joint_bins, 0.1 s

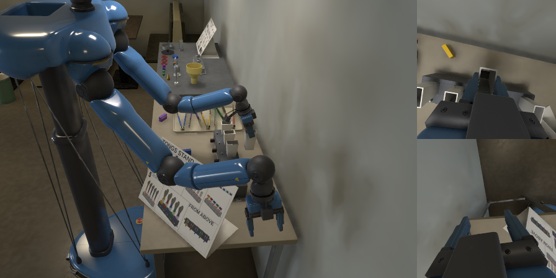R joints 33 43 79 0 -109 57, 592 -550 255, 17 -12 -98, -98 -1 -17, 79. L joints -18 37 76 -6 -94 18, 688 42 200, 35 -1 -94, 2 -100 2, 35. Torso joints 717. Base. Camera 328 -1095 992, 11 81 -58, 99 -11 4

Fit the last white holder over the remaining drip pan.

128 128 128 128 128 128 214 120 125 132 125 125 134 0 128 128 128 128
